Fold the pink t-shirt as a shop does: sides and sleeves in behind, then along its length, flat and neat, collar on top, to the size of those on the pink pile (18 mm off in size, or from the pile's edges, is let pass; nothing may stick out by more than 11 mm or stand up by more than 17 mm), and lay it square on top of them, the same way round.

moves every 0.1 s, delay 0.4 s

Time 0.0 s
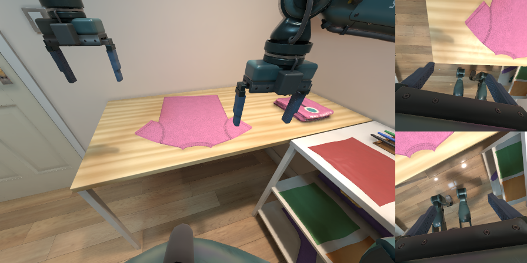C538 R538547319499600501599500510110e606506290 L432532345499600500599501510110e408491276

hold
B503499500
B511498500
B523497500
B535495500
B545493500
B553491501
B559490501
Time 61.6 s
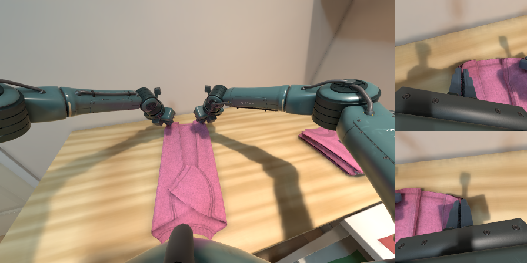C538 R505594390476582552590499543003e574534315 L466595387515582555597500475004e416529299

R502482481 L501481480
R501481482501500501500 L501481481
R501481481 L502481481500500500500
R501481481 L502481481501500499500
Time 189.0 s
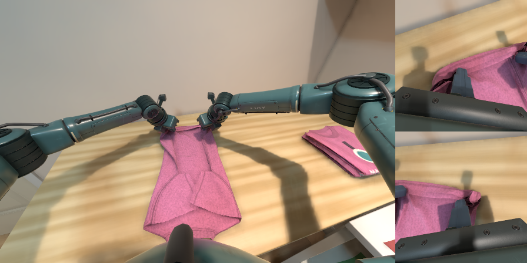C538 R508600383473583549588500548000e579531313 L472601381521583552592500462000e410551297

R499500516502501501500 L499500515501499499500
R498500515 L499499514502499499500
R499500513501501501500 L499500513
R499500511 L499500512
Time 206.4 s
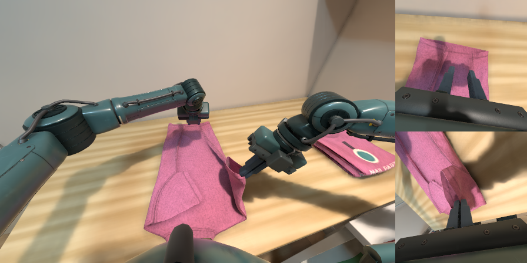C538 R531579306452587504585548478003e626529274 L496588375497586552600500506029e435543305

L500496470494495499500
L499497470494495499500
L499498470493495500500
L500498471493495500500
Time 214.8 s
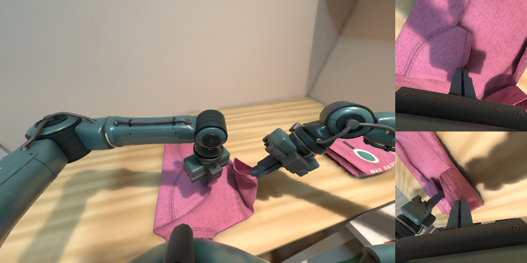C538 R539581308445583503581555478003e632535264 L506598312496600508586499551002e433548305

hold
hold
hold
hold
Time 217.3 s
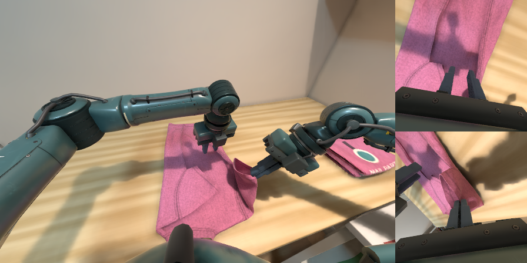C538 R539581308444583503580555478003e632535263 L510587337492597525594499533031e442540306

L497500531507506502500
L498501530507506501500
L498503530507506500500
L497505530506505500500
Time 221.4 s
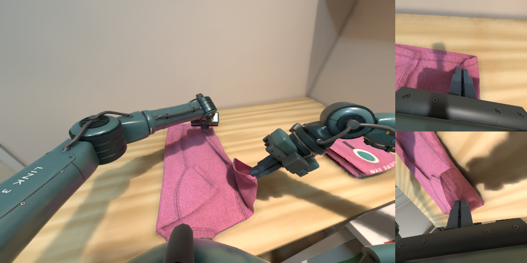C538 R539581308444583503580555478003e632535263 L507601388500580561600500500003e451549305

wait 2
R497498500500500499500 L500499500
R493496499500500498500 L500498500
R489494499501500497500 L500496500
R488493500501500497500 L500496500
R486492501500500497500 L499495500499500501500e501493500
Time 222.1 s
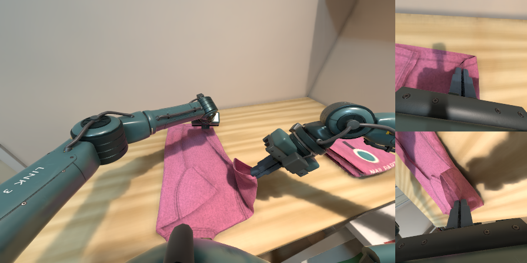C538 R539581308444583503580555478003e632535263 L508601388500580561600500500003e452549305

R483493500500500496500 L499495500
R481495500500500496500 L499494501
R480498499500501496500 L498495501
R479499500500501496500e480481525 L497494501
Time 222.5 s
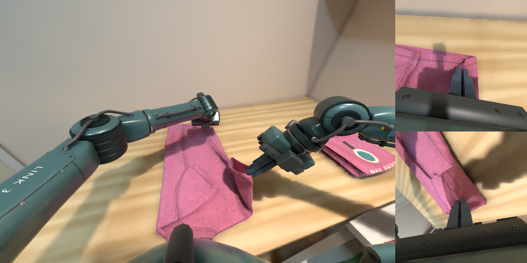C538 R536579307447585504582553478003e630532269 L508600388501580561600500500003e452548305

R478499499500501496500 L496494500
R478500500500501496500 L496494500
R478500500500501496500 L496495501
R479501500500502496500 L495496501
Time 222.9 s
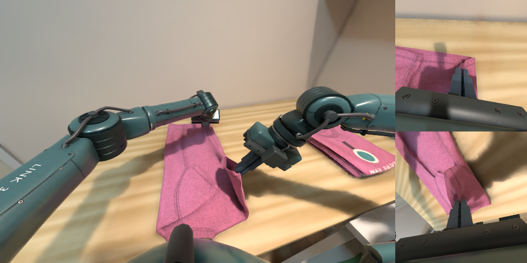C538 R528577307452587504585548478003e624526279 L508598388500580560600500500003e452546305

R480501500500502497500 L494497500
R480504499500502497500 L495498500
R481507499500501497500e473488516 L495499500
R481511500500501496500 L494499500
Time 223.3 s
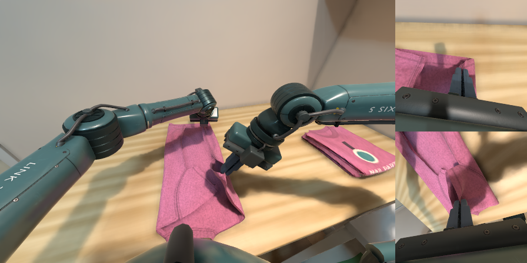C538 R517577307458591505588542476003e613519289 L506596388500580560600500500003e450545305

R481513500500502496500 L493499500
R482514500499502497500 L493499500
R482514500499501497500 L493500500
R482513500500501497500 L493500501
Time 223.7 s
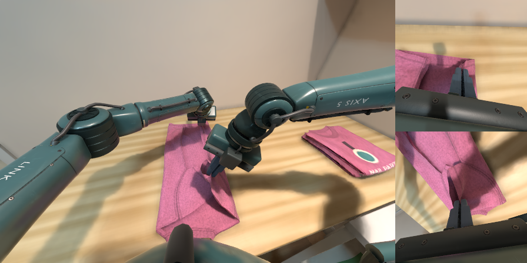C538 R510579307463593505589538473003e602514297 L504595388500580560600500500003e448545306

R481512499500502497500 L493500500
R482512499500502497500 L493501499
R482512500500501496500 L492502500
R483511500500501497500 L492503500
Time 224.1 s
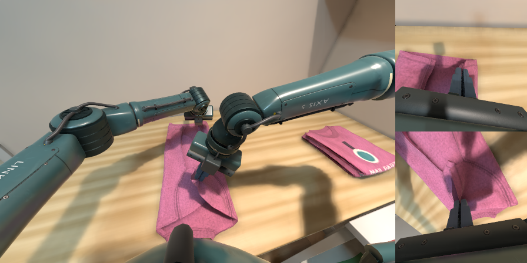C538 R501585307468595505590532471003e590512304 L500594388500580560600500500003e444544306

R484510500500501497500e474499506 L493504500
R486510499500501497500 L493504500
R487508500 L494504500
R490507500500501499500 L496503499
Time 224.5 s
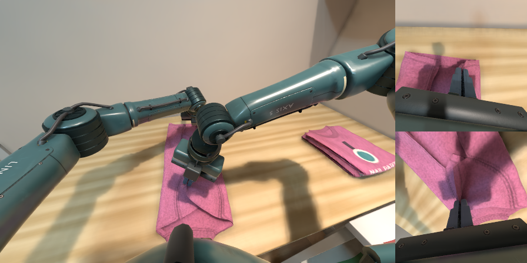C538 R493590306474596506591527469003e578512309 L497594388500580560600500500003e441545306

R493505500501501499500 L497502499
R496503500
hold
hold
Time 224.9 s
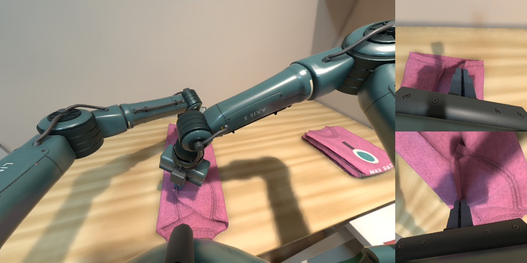C538 R486594306478597506592523468003e568513311 L494596388500580560600500500003e439545305

hold
hold
R498500499499500499500 L498500501
R497501499 L495501502
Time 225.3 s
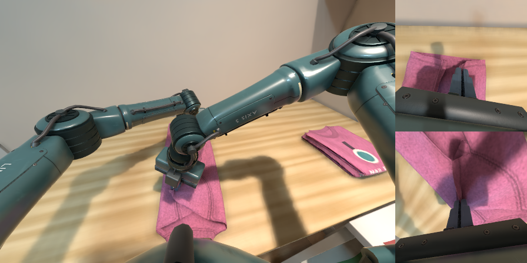C538 R484596306479597507592523467003e565513312 L494597388500580560600500500003e438546305

R496502499500499499500 L493501502
R496502499500499498500 L493501501
R496502498 L493501501501500499500
R495502498500500499500 L493502502
R496502499500500499500 L493501502
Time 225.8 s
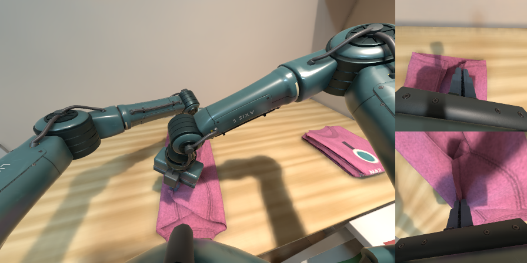C538 R483596306479598506592521467003e564513312 L492597388500580560600500500003e437546305

R497502499 L495501501
R498501499 L497500501
hold
hold
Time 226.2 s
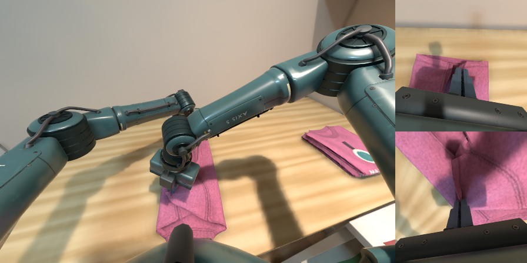C538 R481597305481598506593519468003e560514312 L489598389500580560600500500003e434546305

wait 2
L498501500
L496501499
R500500500500500499500 L494501499e495496500
L493500500
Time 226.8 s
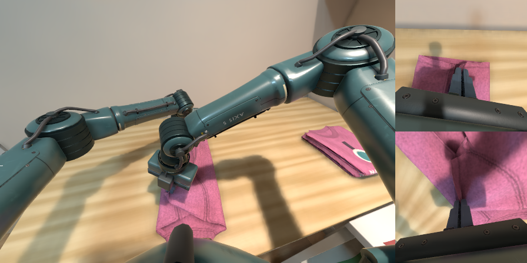C538 R481597305482598506593519467003e559514312 L488598389500580560600500500003e433547305

L494499500
L495500499500500501500
hold
hold
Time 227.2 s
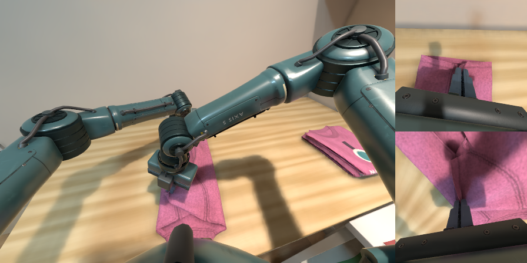C538 R481597305483598506593518467003e559514312 L486598389500580560600500500003e432546305

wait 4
R500500500500500500505 L500501500500500500505
R499501501500500500511 L499501500500500500511
R498501501 L497501500
R497501501500500500508 L496501500499500499509
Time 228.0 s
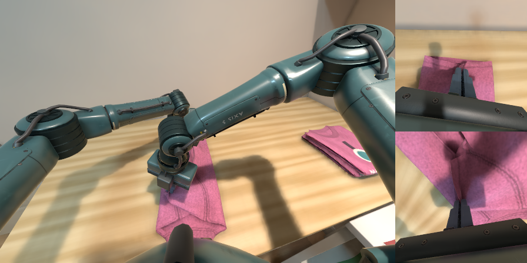C538 R481597305483598506593518467003e559514312 L484597389500580560600501500003e430545304

R493502503 L493501500
R490501504501500499500 L489499500
R489497506502499498500 L483495500500501500500
R489490509502498496503 L478490500500502500503
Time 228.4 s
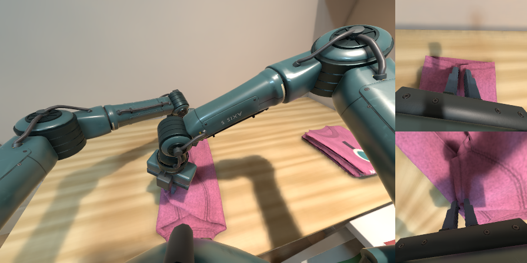C538 R480597305483598506593518468018e558514312 L484598389500580560600500500018e430545304

R495480511503497496500 L481484500500504500500
R503474511505495496500 L487481500500505500500
R510477514506494496500 L492484500500504500500
R514483518505493496500e511487495 L493490500500503500500
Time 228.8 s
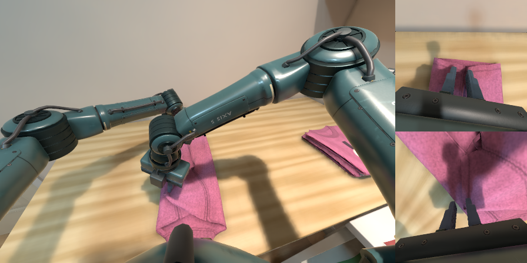C538 R476597307485599507593517469024e554514312 L478596389501580560600500499024e426545303

R519488521505492496500 L493494501500503500500
R524490523506492496503 L494495501500502500503
R527492525506492496500 L495496500499502500500
R528493528506492495500 L495496500499503500500
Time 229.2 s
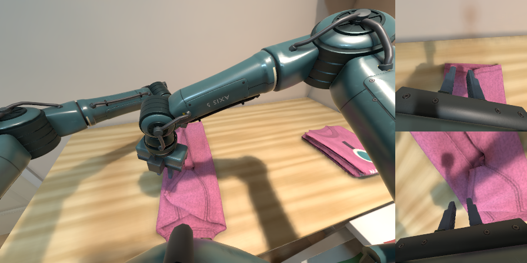C538 R478587313490599513596513477024e554510311 L472590389504580560600500493024e419542302

R528494529505492495500 L495497501500503500500
R527494530506492495500 L496497501500502500500
R525496529506492495500 L496497500500502500500
R522497529506492496503 L496497500500503500500
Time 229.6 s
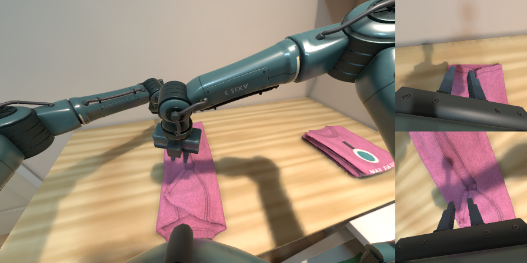C538 R488583323494598521599509490027e562506309 L470588389507581559599499489027e416541301

R518498529506493498500 L495497500499503500503
R516500530506493499500e514502498 L495497500499502500500
R514500531506492500500e513503498 L495497500500502500500
R513499531506492501500 L496497499500503501500
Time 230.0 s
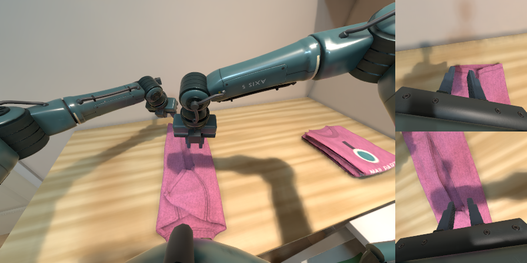C538 R499581336498596528600502502028e571506308 L468586389509581558599500486027e415541300

R512500532506492501500 L496497500500503501500e496496499
R512500533506492501503 L496497500499503500500e496496498
R511500533506493501500 L495498500499503500500e496499498
R509500533506493502500 L496499499500503500503e496500499
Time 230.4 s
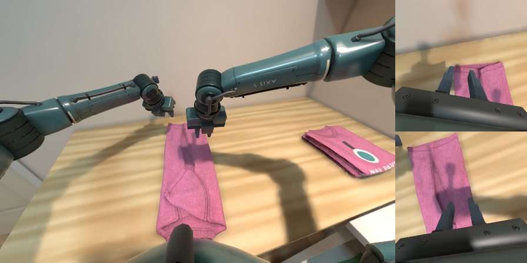C538 R506580349495593536599500514030e577508307 L466585389511581557598500482030e413541299

R507500534506492502500 L496499499500502500500
R506500533506492501500 L496499500499502500500
R505500532505493501500 L496499500499502500500
R504501531504495501500 L495500500
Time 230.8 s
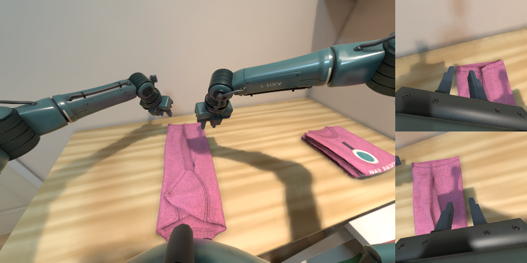C538 R510581361489590542597500524033e582512308 L464585388513582556597500478030e411540298

R503503529504496501500 L496500499
R501503526503496501500 L496500500
R500503522503497501500 L497500500
R501504519503497501500 L497500500
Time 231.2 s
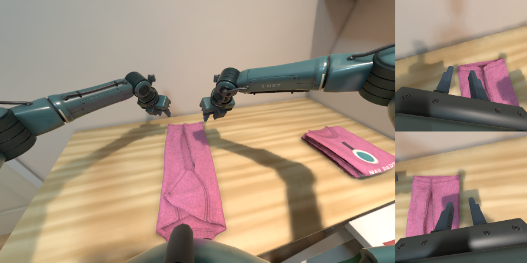C538 R513581377482586548594500535033e583517309 L462584388515582555597500474033e410540298

R500503517
R500503513501498501500 L499500500
R499501507 L499500500
hold
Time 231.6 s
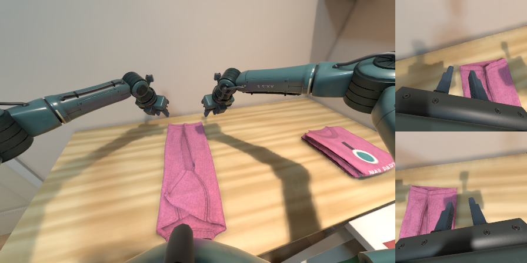C538 R514583388478583551592500540033e581522311 L461585388515582555597500474033e409541297

hold
R500500500
R500501501
R496504503 L502504502
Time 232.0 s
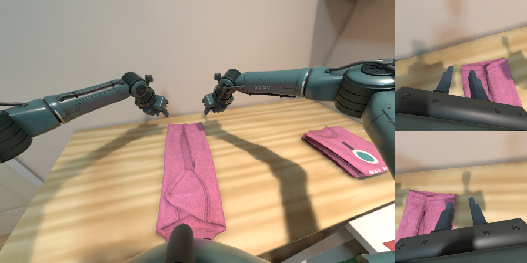C538 R514584393476582551591500542033e580525312 L460585388515582555597500474033e408541297

R491509505 L504509505
R488513507 L506514507
R487516508501500500500 L506516507
R488517507 L507518507501500500500
R489518506 L506518506
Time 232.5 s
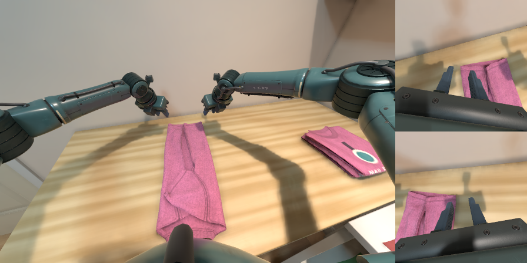C538 R513584393476582552591500542033e579525313 L460585388515582555597500474033e409541297

R490519505 L505519505
R491520504 L504519504
R493518503 L503518503
R495515502 L503515502
